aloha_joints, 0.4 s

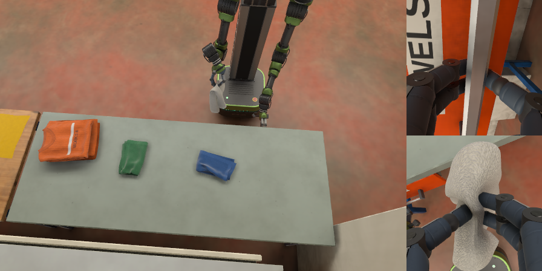R joints 19 9 137 53 -106 109, 520 -258 1001, 54 -1 -84, -23 -96 -14, 5, tips 0 -10 142, 12 12 146, -12 12 146. L joints -16 8 67 -18 -37 27, 682 112 677, 99 1 -17, -17 0 -99, 2, tips 0 14 144, 12 -5 145, -12 -5 145. Torso joints 538. Base. Camera 1602 -307 2599, -40 -1 -91, -6 100 2
[-0.276, 0.133, 1.169, -0.312, -0.645, 0.473, 0.01, 0.000, 0.014, 0.144, 0.012, -0.005, 0.145, -0.012, -0.005, 0.145, 0.332, 0.155, 2.399, 0.917, -1.844, 1.904, 0.04, 0.000, -0.010, 0.142, 0.012, 0.012, 0.146, -0.012, 0.012, 0.146, 0.538, 0.000, 0.000, 0.000]

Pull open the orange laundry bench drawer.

[-0.278, 0.125, 1.184, -0.313, -0.650, 0.474, 0.00, 0.000, -0.008, 0.133, 0.012, 0.011, 0.137, -0.012, 0.011, 0.137, 0.335, 0.152, 2.407, 0.920, -1.844, 1.906, 0.00, 0.000, 0.008, 0.133, 0.012, -0.006, 0.138, -0.012, -0.006, 0.138, 0.538, 0.000, 0.000, 0.000]
